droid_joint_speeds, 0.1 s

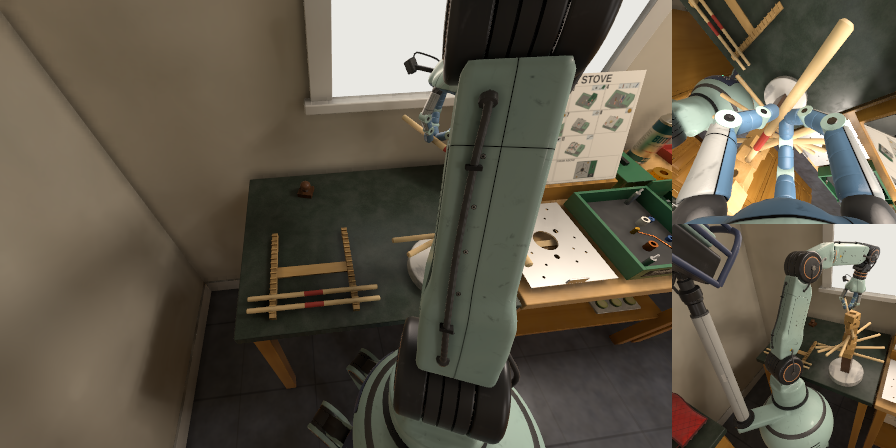R joints 69 17 84 13 91 40, 184 -395 323, -3 27 -96, -38 -90 -24, 5, tips 0 -15 145, 6 6 142, -5 6 143. Torso joints 220. Base. Head -52 51. Camera 22 150 682, 39 -49 -78, -79 -62 0

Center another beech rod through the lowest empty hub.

[0.17, -0.20, 0.34, -0.04, -0.11, -0.19, 1.00, 0.000, 0.000, 0.000, 0.000, 0.000, 0.000, 0.000, 0.000, 0.000, 0.000, 0.000, 0.000, 0.00, 0.00, 0.00]
